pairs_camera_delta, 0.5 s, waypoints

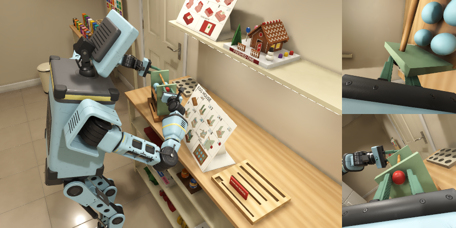R -21 -142 1529, -25 -57 79, 91 15 39, 37. L -85 -277 1710, 88 24 41, -42 79 44, 24. Base. Camera 999, 1 -81 -58

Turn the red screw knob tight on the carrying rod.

R: position x=+0 y=+1 z=+0 rotation rx=+16.1 ry=+36.7 rz=-50.8 | L: position x=+0 y=+0 z=+0 rotation rx=+0.5 ry=+0.0 rz=+0.0 grip=-24 | base forward=+0 left=+0 turn_left=+0.0
